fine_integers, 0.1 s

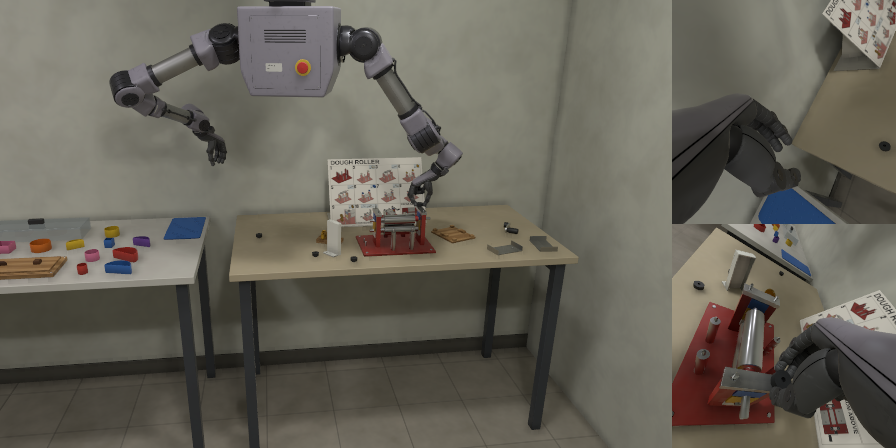R 351 -423 163, -1 0 -100, 15 99 -1, 19, tips 15 30 123, 22 64 125, 5 64 125, -11 40 63, -27 38 58. L 318 385 311, 1 0 -100, -94 34 -1, 31, tips 15 -24 124, 23 -70 125, 5 -70 125, -13 -70 121, -33 -71 109. Base. Camera -1744 -383 822, 93 13 -34, 14 -99 0
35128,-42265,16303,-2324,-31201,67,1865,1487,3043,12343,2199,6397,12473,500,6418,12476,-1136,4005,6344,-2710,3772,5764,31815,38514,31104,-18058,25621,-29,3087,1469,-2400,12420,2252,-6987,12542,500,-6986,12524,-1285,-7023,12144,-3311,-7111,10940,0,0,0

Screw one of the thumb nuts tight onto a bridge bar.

35039,-42273,16303,-8391,-30232,153,365,1681,4405,11921,2103,5668,12241,500,5630,12161,-1136,4005,6044,-2708,3770,5569,31786,38488,31092,-18057,25622,-24,3098,1462,-2409,12419,2215,-6993,12539,500,-6943,12519,-1241,-7030,12140,-3289,-7130,10940,-3,18,0
